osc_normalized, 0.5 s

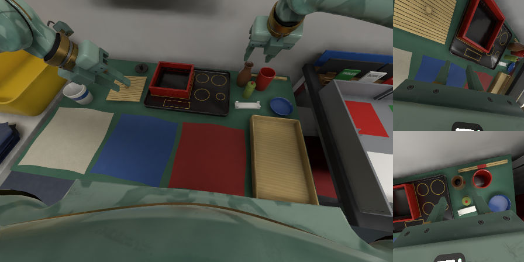R 596 -152 161, 38 1 -92, 0 -100 -1, 59. L 455 267 141, 27 -38 -89, 14 -90 42, 38. Base. Head 6 64. Camera 176 6 440, 43 4 -90, 10 -100 0

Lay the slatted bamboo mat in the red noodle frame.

[0.000, 0.000, 0.000, 0.000, 0.000, 0.000, -0.08, 0.082, 0.406, 0.055, 0.529, -0.142, -0.083, 0.31, 0.000, 0.000, 0.000, 0.000, 0.000]
